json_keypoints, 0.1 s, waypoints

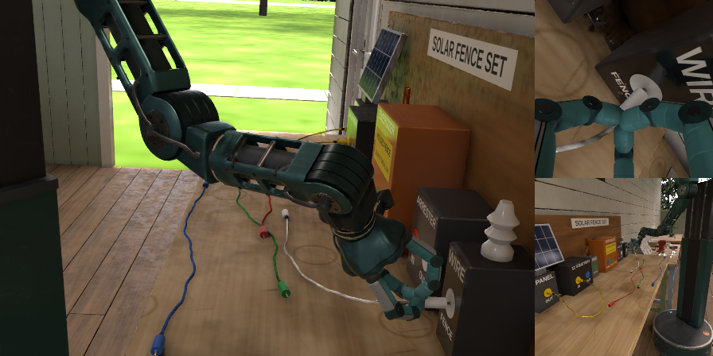R 190 -549 75, 40 -57 -71, -51 -79 35, 1, tips 0 -10 137, 4 2 134, -10 6 137. Base. Camera -493 -763 469, 77 55 -32, 59 -81 5
{"arm": {"points": [141.9, -479.9, 160.8, 195.2, -540.7, 71.5, 184.7, -557.0, 78.8], "thumb": [0.0, -10.3, 137.2], "index": [4.1, 2.3, 133.6], "middle": [-9.6, 5.6, 137.1]}, "base": [0.0, 0.0, 0.000]}

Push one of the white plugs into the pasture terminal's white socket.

{"arm": {"points": [143.9, -482.9, 161.5, 198.9, -541.3, 71.3, 185.3, -562.5, 80.7], "thumb": [0.0, 7.7, 123.2], "index": [-12.9, -7.6, 117.6], "middle": [11.4, -6.4, 116.0]}}
